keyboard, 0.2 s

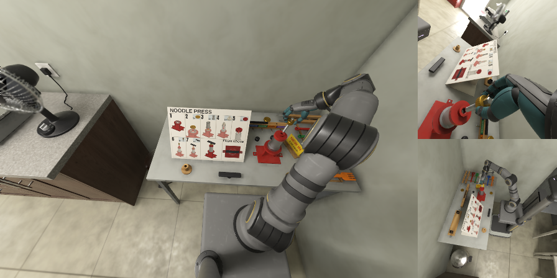R 354 441 415, 0 100 0, -90 0 44, 20, tips 13 22 104, 17 56 105, 3 55 105. Base. Head 3 54. Camera 737, 0 81 59, 100 0 0

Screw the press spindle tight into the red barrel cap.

> a1 f10 x15
